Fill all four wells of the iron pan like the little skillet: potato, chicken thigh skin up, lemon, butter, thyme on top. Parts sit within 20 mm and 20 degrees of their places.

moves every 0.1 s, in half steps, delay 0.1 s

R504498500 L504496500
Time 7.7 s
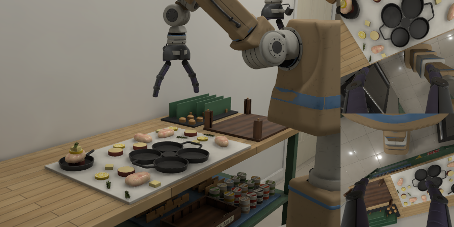C513 R588526613500600500412500452126t500426646i500574647e651459604 L505558570500600500588500547126t500575646i500426647e510471517

R504494500 L504492500
R504482500e496486498 L504482498e506476503
R504466498e496468500 L504466498e511456505
R504452498e496458498 L504450500e513442505
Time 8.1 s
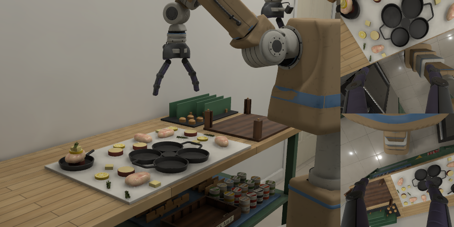C513 R588523613500600500412500453126t500426646i500574647e651455604 L505554570500600500588500547126t500575646i500426647e512467517

R504444498e495456493 L504442500e514440502
R504444500e495458493 L502444500e512444503
R504450500e496458496 L502450500e506450503
R504456500e496460500 L504454498e504454504
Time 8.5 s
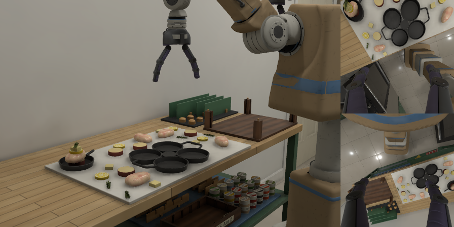C513 R588512613500600500412500453126t500426646i500574647e651446603 L505544570500600500588500547126t500575646i500426647e515455517

R504456498e496458500 L504452500e504452504
R504458498e496460500 L504456500e502454504
R504454500e496458500 L504454500e504452504
R506458499e496460502 L504458498e502454504
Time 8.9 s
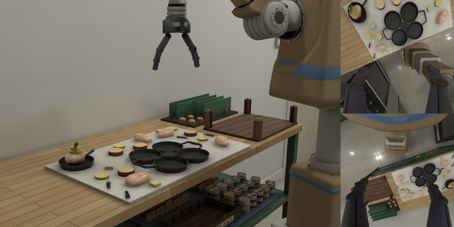C513 R588503613500600500412500452126t500426646i500574647e651437603 L505535570500600500588500548126t500575646i500426647e516445518

R506468497e495462507 L504466498e499456506
R504484498e495478507 L504482500e499474506
Le501490506
hold
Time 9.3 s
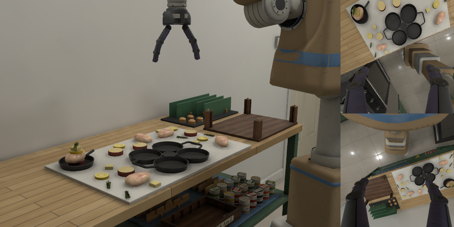C513 R588499613500600500412500452126t500426646i500574647e651431604 L505531570500600500588500547126t500575646i500426647e516439519

hold
hold
L504496498
B501500496
B502501488
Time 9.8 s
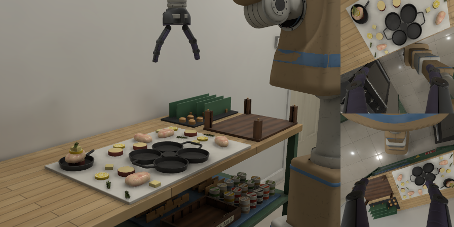C513 R588499613500600500412500453126t500426646i500574647e651431604 L505531570500600500588500547126t500575646i500426647e516439519

B503502477
B504503467
B505503458
B507504448
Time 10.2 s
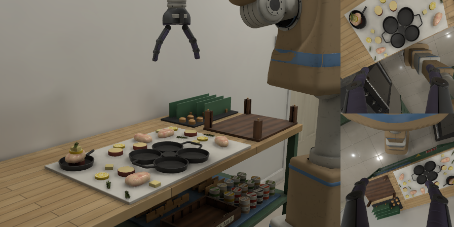C513 R591499616500600500409500459126t500426646i500574647e654431603 L505531580500600500591500541126t500575646i500426647e512439530

B508504439
B509505432
B510505427
B511506422
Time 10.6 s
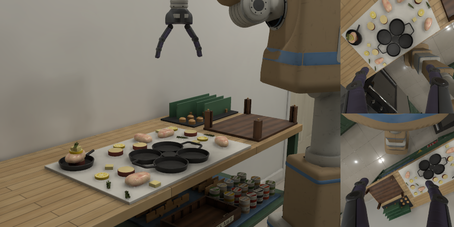C513 R598499623500600500404500474126t500426646i500574647e658431600 L507531601500600500596500526126t500575646i500426647e507439548

B512506417
B512506416
B511506416
B511506417
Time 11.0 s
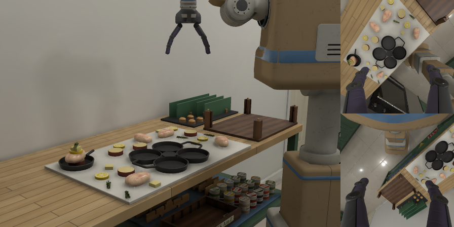C513 R611499631500600500400500497126t500426646i500574647e664431595 L517531631500600500600500503126t500575646i500426647e505439579

B511505419
B511505424
B510505428
B509505435
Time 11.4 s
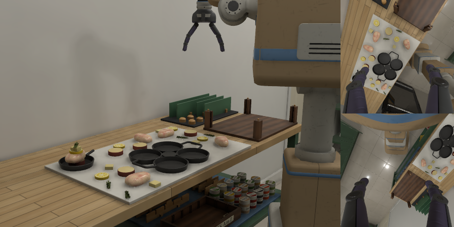C513 R627499637500600500403500522126t500426646i500574647e669431587 L536531660500600500597500477126t500575646i500426647e512439616

B508504441
B506504450
B505503459
B504502470
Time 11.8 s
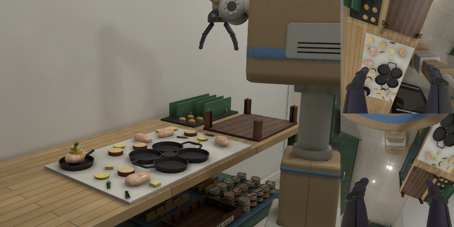C513 R637499638500600500408500538126t500426646i500574647e671431583 L552531675500600500592500462126t500575646i500426647e520439635

B503501480
B501501490
hold
hold
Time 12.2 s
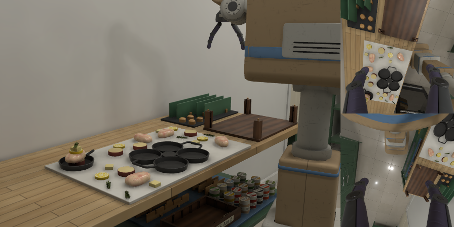C513 R641499638500600500410500543126t500426646i500574647e671431581 L557531680500600500590500457126t500575646i500426647e522439639

hold
hold
R504498498
hold
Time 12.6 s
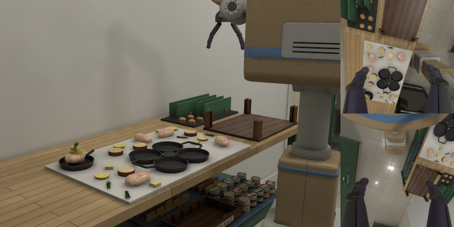C513 R640499637500600500410500543126t500426646i500574647e671431582 L557531679500600500590500457126t500575646i500426647e522439639

hold
hold
L494516497504496500500t500491500i500510500e483518512
L486536500506494497500t500488500i500512500e466538520
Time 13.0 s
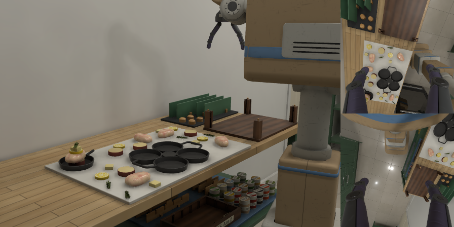C513 R641499638500600500410500543126t500426646i500574647e671431581 L557531679500600500591500458126t500574646i500426647e522439639

L474562503510490497500t500489500i500511500e454552523
L464582506513484494500t500492500i500511500
L460598507515482494500t500493500i500511500
L458602505517482494500i500511500
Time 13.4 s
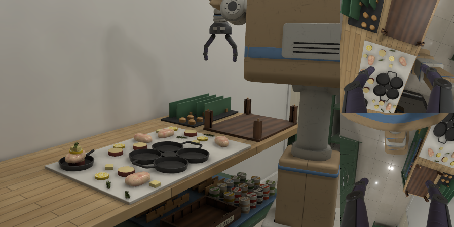C513 R640499638500600500410500543126t500426646i500574647e671432581 L550548682504600508595499467099t500559647i500444647e510452644

L456608505518482496500t500494500i500511500
L458608505518480496500t500494500i500504500
L459608507518480498500t500493500i500504500
L457606507520480498500t500492500
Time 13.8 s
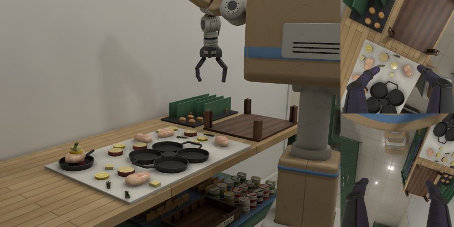C513 R640499638500600500410500543126t500426646i500574647e671431581 L541571684505598520598499480083t500551646i500452647e500471646

L455608507520480498500t500496500i500514499
L459606507520482498500t500500499i500502500
L459606507520482500500t500499500
L459606509518482502500
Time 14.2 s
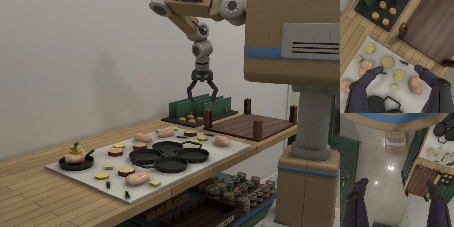C513 R640499638500600500410500543126t500426646i500574647e671431581 L533592686503595531600499492073t500548646i500459647e494486644

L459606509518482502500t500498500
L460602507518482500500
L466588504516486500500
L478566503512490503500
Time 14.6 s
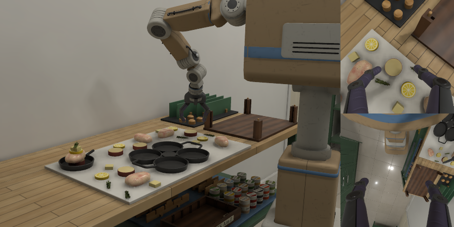C513 R640499638500600500410500543126t500426646i500574647e671431581 L524616688498590543600499506074t500546646i500455647e492511636

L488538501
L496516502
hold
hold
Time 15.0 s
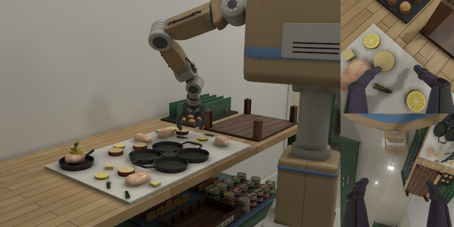C513 R641499638500600500410500543126t500426646i500574647e671431581 L522622688496589545600500508074t500546646i500455647e492517633

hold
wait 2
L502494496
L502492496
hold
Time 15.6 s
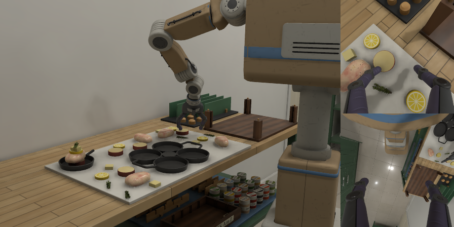C513 R640499638500600500410500543126t500426646i500574647e671431581 L522621688496589545600500508074t500546646i500455647e492516633

hold
hold
L496488500504480500500e501510492
L490482503508456501500
L485482508513434505500
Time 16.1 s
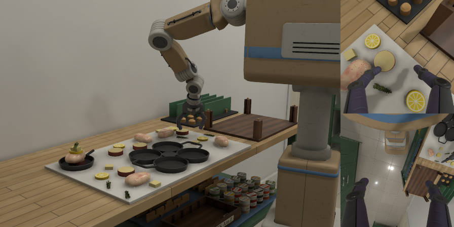C513 R640499638500600500410500543126t500426646i500574647e671431582 L522620689494589546599500513074t500546646i500455647e492517633

L483488512515420506500
L482490518517412510500e552608482
L480494520516412512500e576624481
L484504516512420513500
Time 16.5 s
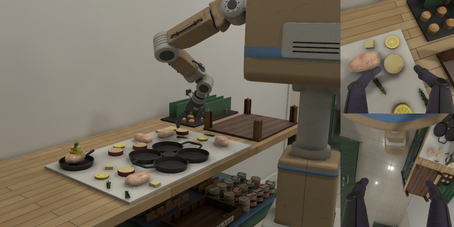C513 R641499638500600500410500543126t500426646i500574647e671431582 L517618692462582542574500567074t500546646i500455647e502537628

L487514510507434511500
L494514505503460508500
L498508500
hold
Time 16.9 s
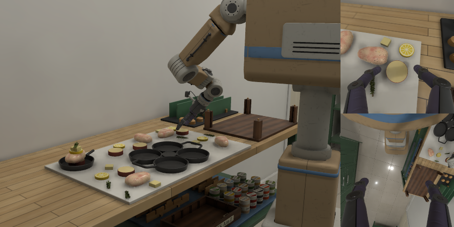C513 R641499638500600500410500543126t500426646i500574647e671431581 L514621694444578526543500591074t500546646i500455647e513547630

hold
hold
hold
L502498498
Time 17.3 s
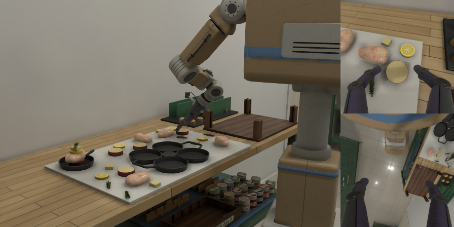C513 R640499637500600500410500543126t500426646i500574647e671431581 L514621694443578527543500590074t500546646i500455647e513547630

L502502496
L499504494
L499506494
L499508494
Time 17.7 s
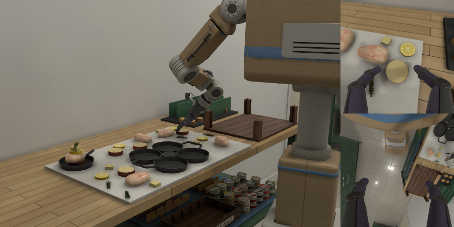C513 R641499638500600500410500543126t500426646i500574647e671431581 L514622694443578527543500590074t500546646i500455647e513547631

L502508496
L502508496
L502508496
L502508496
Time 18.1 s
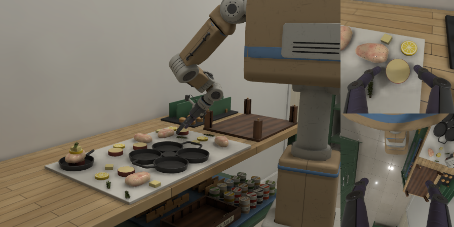C513 R641499638500600500410500543126t500426646i500574647e671431581 L514625693443578527543500590074t500546646i500455647e513546632

L500506498
L500506498
L502508498
L502496498
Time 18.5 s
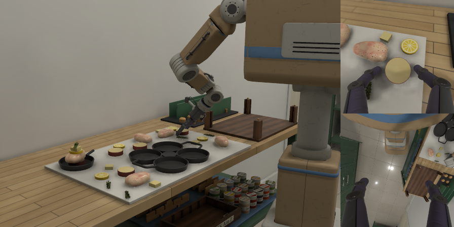C513 R641499638500600500410500543126t500426646i500574647e671431581 L513627693443578527543500590074t500546646i500455647e513546633

hold
hold
L500496496
hold
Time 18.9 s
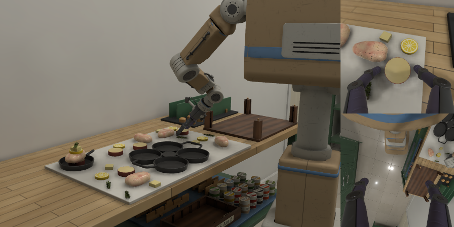C513 R640499638500600500410500543126t500426646i500574647e671431582 L514627694443578527543500590075t500546646i500455647e513546633

hold
Lt500495500i500504500
Lt500488500i500512500
Lt500488500
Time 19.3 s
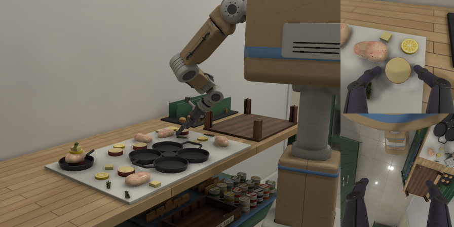C513 R641499638500600500410500543126t500426646i500574647e671431581 L514626693443578527543500590071t500543646i500456647e513546633

L502494498t500489500i500512500
Lt500497499i500504499
Lt500495499i500508498
hold
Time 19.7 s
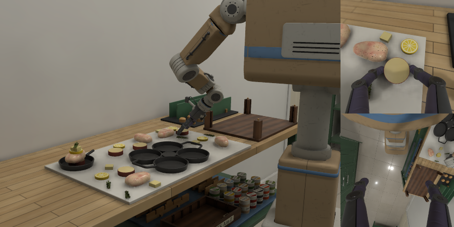C513 R640499638500600500410500543126t500426646i500574647e671431582 L514626693443578527543500590054t500535646i500464647e513546633

L501482494t500494499i500509498
L499466490500498502500i500508499
L497452476500490500500
L491444457500484500500
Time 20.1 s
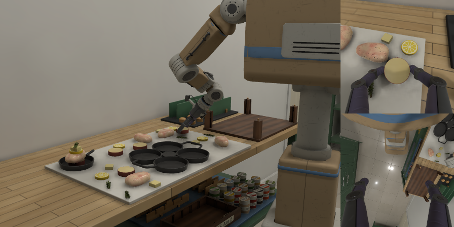C513 R640499638500600500410500543126t500426646i500574647e671431581 L513622692443578526542500591053t500535646i500465646e513548629

L482450432500474502500
L476464412500466502500
L472480401500462502500
L472492399500462502500
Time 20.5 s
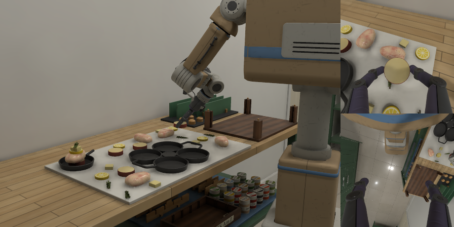C513 R641499637500600500410500543126t500426646i500574647e671431582 L510614678439578515524500597053t500535646i500465646e517556611

L472498397500460502500
L472500397500460502500
L472502399500460502500e507498435
L474504398498460502500e507494437
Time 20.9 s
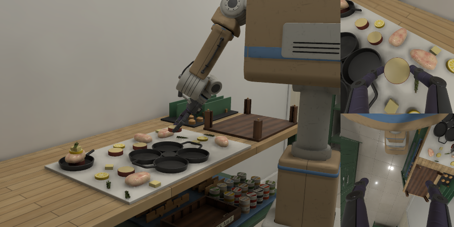C513 R640499638500600500410500543126t500426646i500574647e671431582 L503614656437578498496500600053t500535646i500465646e520557596

L475512408498464500500
L478518418500470500500
L483530438500476500500
L489536459500484502500
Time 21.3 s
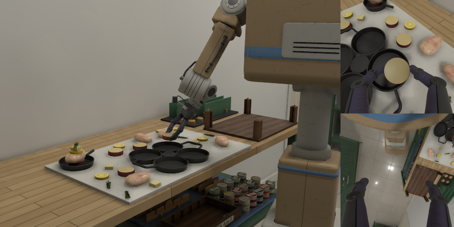C513 R641499637500600500410500543126t500426646i500574647e671432582 L498617638440578483472500596053t500535646i500465646e520555586

L495534478
L499524492500498500500
L502514498
L502506498
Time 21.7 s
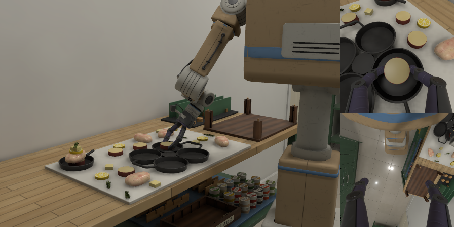C513 R640499638500600500410500543126t500426646i500574647e671432582 L497624634440577479467500594053t500535646i500465646e518554587

L502500498
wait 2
Lt500497500i500505500
L502494498t500499500i500501500
L502492498t500502500i500498500
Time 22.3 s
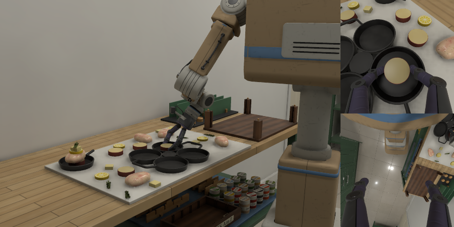C513 R640499638500600500410500543126t500426646i500574647e671431582 L497625634440578479467500594054t500535646i500465647e518554588

L500490498t500504500i500496500
L496476496t500509500i500491500
L487462495500498500500i500493500
L460458488500492500500
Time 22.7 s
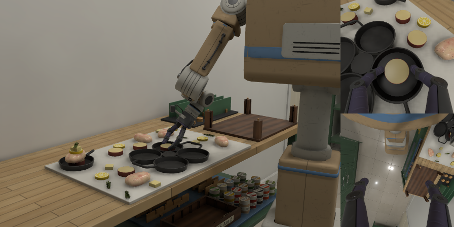C513 R640499638500600500410500543126t500426646i500574647e671431582 L497623634441578479467500594062t500539646i500461647e518554587

L432460484500488500500
L407474481500486502500
L393490480500484502500
L389500479500484502500
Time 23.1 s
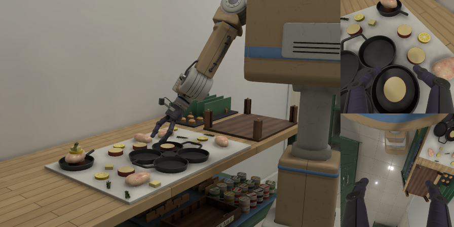C513 R641499637500600500410500543126t500426646i500574647e671432582 L482616631443578474459500591072t500544646i500456647e519554584

L389504479500484502500
L389506479500484502500
L397510482502484502500
L416516484502486502500
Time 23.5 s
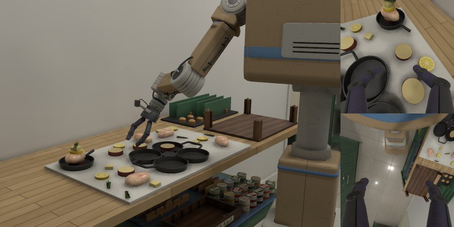C513 R640499638500600500410500543126t500426646i500574647e671431582 L458618627446578467448501585072t500544646i500456647e511549589

L442520489500490500500
L469516492
L489508495
hold
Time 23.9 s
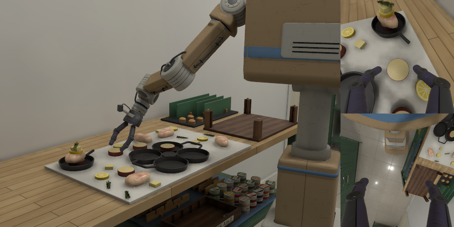C513 R640499638500600500410500543126t500426646i500574647e671431582 L448622625449578463443501582072t500544646i500456647e507547594

L502498498502500502500
hold
hold
L500510498t500495500i500505500
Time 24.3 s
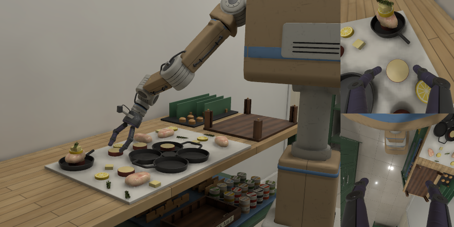C513 R641499637500600500410500543126t500426646i500574647e671431582 L448622625448578464443500582072t500544646i500456647e506547594

L498522498
L498518498t500495500i500505500
L500504498t500495500i500505500
Lt500495500i500505500
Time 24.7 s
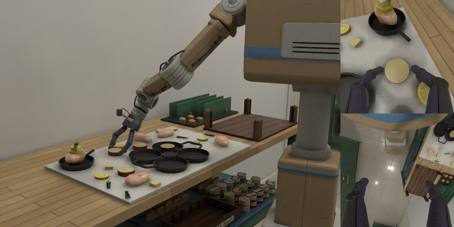C513 R640499638500600500410500543126t500426646i500574647e671431582 L447626625448578464443500582062t500539646i500461647e506546596

Lt500495500i500505500
Lt500495500i500505500
L502494498t500499500i500502500
L506480495t500496499i500507499
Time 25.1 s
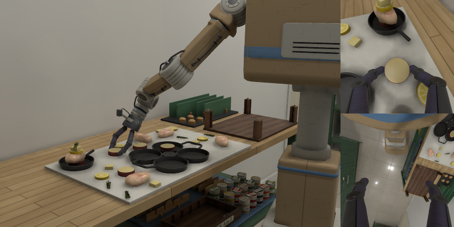C513 R641499637500600500410500543126t500426646i500574647e671431582 L447626625448578464443500582054t500535646i500464647e506546596

L511464493500498500500t500495499i500509498
L532454484500492500500t500494499i500510498
L557452471500486500500t500494499
L578462461500480500500
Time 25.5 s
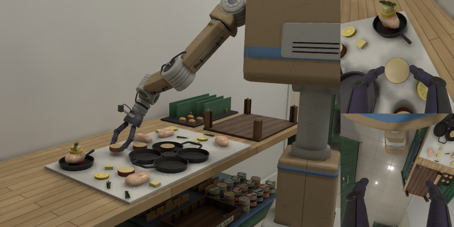C513 R640499638500600500410500543126t500426646i500574647e671431582 L452619623450578462440500580053t500535646i500465646e511550589

L591478455498476500500
L593496455498476500500
L584510460498478500500
L563528471500484500500
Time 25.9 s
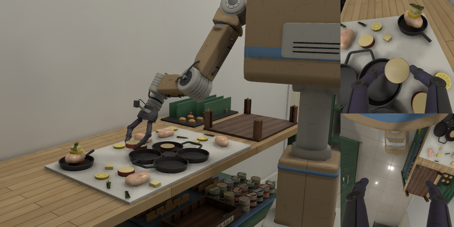C513 R641499637500600500410500543126t500426646i500574647e671431582 L470616614456578455429500570053t500535646i500465646e525556583

L538540482500490500500
L519536488
L507524493
L502512496
